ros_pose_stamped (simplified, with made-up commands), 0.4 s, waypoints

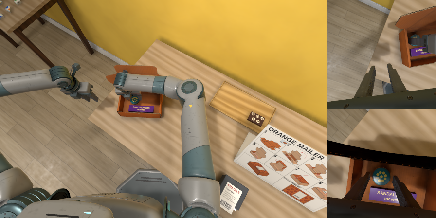R 639 86 41, 14 0 -99, 1 -100 0, 66. L 566 277 161, 9 -9 -99, -1 -100 9, 35. Base. Camera 182 -162 1042, 37 6 -93, 7 -100 -4
right_pose: {position: {x: 0.6385, y: 0.0860, z: 0.0415}, orientation: {x: -0.997, y: -0.004, z: -0.072, w: 0.000}}
right_gripper: {position: 0.0662}
left_pose: {position: {x: 0.5660, y: 0.2773, z: 0.1612}, orientation: {x: 0.998, y: -0.001, z: 0.045, w: 0.043}}
left_gripper: {position: 0.0348}
base: {forward: 0.0000, left: 0.0000, turn_left: 0.000}

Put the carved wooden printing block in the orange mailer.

right_pose: {position: {x: 0.6274, y: 0.0399, z: 0.1397}, orientation: {x: -0.993, y: -0.088, z: -0.073, w: 0.006}}
right_gripper: {position: 0.0692}
left_pose: {position: {x: 0.5656, y: 0.2764, z: 0.1618}, orientation: {x: 0.998, y: -0.001, z: 0.045, w: 0.042}}
base: {forward: -0.0003, left: 0.0006, turn_left: 0.000}
